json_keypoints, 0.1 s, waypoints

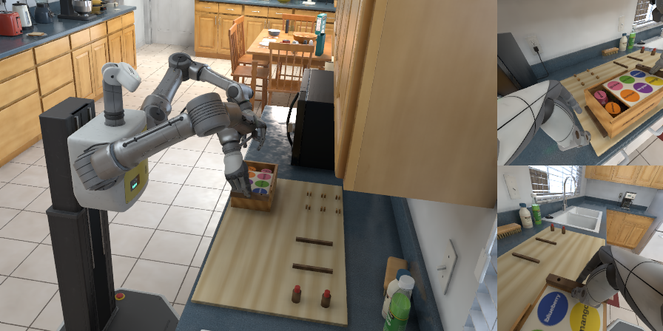R 523 -3 113, 44 -1 -90, -3 -100 0, 2, tips 16 38 134, 17 63 135, 7 49 68, -11 46 61. L 480 327 139, -7 -41 -91, -99 17 0, 24, tips 14 -23 134, 16 -79 136, 7 -47 80, -11 -43 72. Base. Camera 706 -1369 907, -12 89 -45, 98 16 6
{"right": {"points": [470.4, -1.9, 220.8, 522.9, 7.7, 112.8, 522.3, -14.2, 112.7], "thumb": [16.5, 37.8, 133.9], "index": [17.2, 63.0, 135.1], "middle": [7.0, 49.1, 68.1], "ring": [-10.9, 46.3, 60.5]}, "left": {"points": [488.2, 375.9, 248.1, 458.3, 331.0, 138.6, 501.9, 323.7, 138.7], "thumb": [14.0, -22.7, 133.7], "index": [16.2, -79.1, 135.6], "middle": [6.9, -47.1, 80.0], "ring": [-10.5, -43.1, 71.6]}, "base": [0.0, 0.0, 0.000]}

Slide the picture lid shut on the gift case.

{"right": {"points": [467.9, 42.7, 220.8, 520.3, 51.9, 112.8, 519.9, 31.9, 112.7], "thumb": [21.2, 76.1, 114.4], "index": [24.9, 25.9, 114.3], "middle": [6.9, 49.1, 68.1], "ring": [-10.8, 45.5, 61.0]}, "left": {"points": [489.2, 375.4, 248.2, 458.6, 330.6, 139.1, 501.2, 323.1, 138.8], "thumb": [14.2, -22.5, 133.8], "index": [16.3, -78.8, 135.0], "middle": [6.2, -47.0, 80.0], "ring": [-10.5, -43.1, 71.7]}, "base": [-0.2, 0.9, 0.001]}
